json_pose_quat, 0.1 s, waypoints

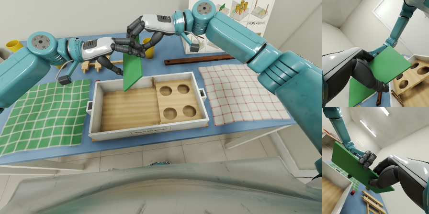R 528 48 213, -4 70 -71, -4 71 71, 14, tips 15 33 125, 21 62 125, 4 62 125. L 471 66 191, 3 -71 -71, -4 71 -71, 90, tips 15 4 124, 21 -101 125, 4 -100 125. Base. Camera 146 -5 489, 47 -4 -88, -8 -100 0
{"right": {"position": [0.528, 0.048, 0.213], "rotation": [0.013, 0.026, -0.924, -0.382], "gripper": 0.014, "thumb": [0.015, 0.033, 0.125], "index": [0.021, 0.062, 0.125], "middle": [0.004, 0.062, 0.125]}, "left": {"position": [0.471, 0.066, 0.191], "rotation": [0.007, -0.023, 0.923, -0.383], "gripper": 0.090, "thumb": [0.015, 0.004, 0.124], "index": [0.021, -0.101, 0.125], "middle": [0.004, -0.100, 0.125]}, "base": [0.000, 0.000, 0.000]}

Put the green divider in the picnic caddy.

{"right": {"position": [0.528, 0.047, 0.213], "rotation": [0.007, 0.023, -0.924, -0.381], "gripper": 0.008, "thumb": [0.015, 0.037, 0.125], "index": [0.021, 0.059, 0.125], "middle": [0.004, 0.058, 0.125]}, "left": {"position": [0.471, 0.067, 0.191], "rotation": [0.008, -0.023, 0.924, -0.381], "gripper": 0.075, "thumb": [0.016, -0.019, 0.126], "index": [0.020, -0.086, 0.128], "middle": [0.004, -0.093, 0.125]}}
